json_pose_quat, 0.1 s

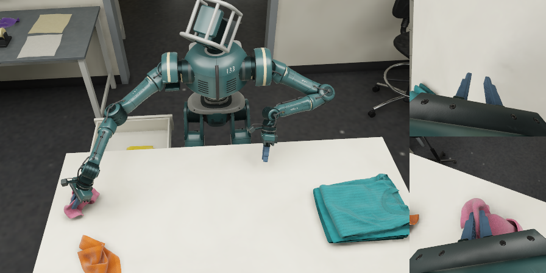R 560 -650 852, 20 -52 -83, -83 -54 14, 9. L 362 205 873, 54 -14 -83, -84 -1 -55, 29. Base. Camera 1593 -52 2281, -70 -1 -71, 3 100 -4
{"right": {"position": [0.560, -0.650, 0.852], "rotation": [0.194, 0.851, -0.436, 0.218], "gripper": 0.009}, "left": {"position": [0.362, 0.205, 0.873], "rotation": [0.153, -0.665, 0.687, -0.249], "gripper": 0.029}, "base": [0.000, 0.000, 0.000]}

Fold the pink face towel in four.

{"right": {"position": [0.558, -0.643, 0.869], "rotation": [0.171, 0.856, -0.435, 0.222], "gripper": 0.005}, "left": {"position": [0.362, 0.205, 0.872], "rotation": [0.154, -0.665, 0.687, -0.249]}}
